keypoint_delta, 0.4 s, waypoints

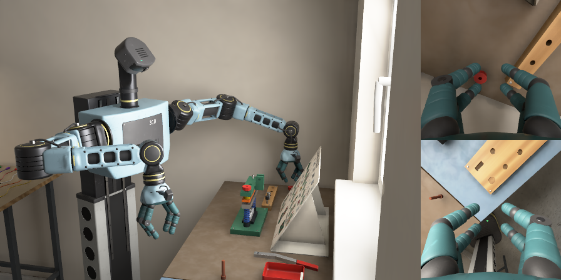R -149 589 1219, 9 98 -15, -84 -1 -54, 31, tips 19 -24 131, 19 24 131, -19 24 131, -19 -24 131. L 337 726 2008, -1 100 -1, -97 -1 -23, 29, tips 18 23 131, 19 -23 131, -19 -23 131, -19 23 131. Base. Camera 1581, 0 26 96, 100 2 0

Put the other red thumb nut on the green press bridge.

R500500500504500502496500498t500500500i500500500m500500500r500500500 L517523534501502496507500509t500501500i500499500m500501500r500501499 B500500500
